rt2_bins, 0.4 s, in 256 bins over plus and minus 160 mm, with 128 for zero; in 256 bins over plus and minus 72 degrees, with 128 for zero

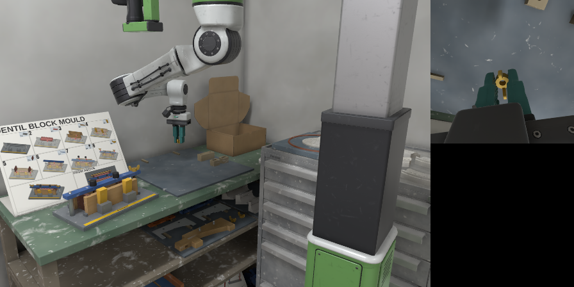R 746 -257 123, 1 0 -100, -94 -33 -1, 17. Base. Camera -297 795 515, 60 -75 -27, -78 -62 0

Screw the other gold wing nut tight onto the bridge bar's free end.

0 114 213 137 128 128 191 255 128 128 128
